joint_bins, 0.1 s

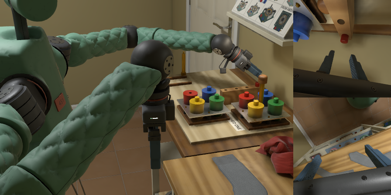R joints 114 87 -84 136 -68 108 -127, 447 -424 1124, 0 0 -100, 0 100 0, 110. L joints 74 62 -73 105 51 -53 43, 914 374 972, 77 -12 -62, 15 99 0, 39. Torso joints 583. Base. Camera 436 -1180 1603, 0 91 -42, 100 -1 -4

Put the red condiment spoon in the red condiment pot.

128 128 128 128 128 128 128 255 125 128 128 129 125 130 130 90 128 128 128 128
